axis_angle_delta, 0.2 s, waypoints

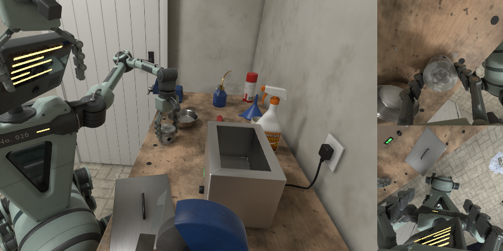R 328 59 360, 0 0 -100, 0 -100 0, 116. L 200 463 40, 0 0 -100, 1 -100 0, 72. Camera 853 -28 522, -64 60 -48, 66 75 5

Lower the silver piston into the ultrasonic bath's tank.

right position: 0.0 0.0 0.0
left position: 1.4 -0.1 3.2; rotation: 0.01 -0.02 1.00 3.1; gripper: 6.2
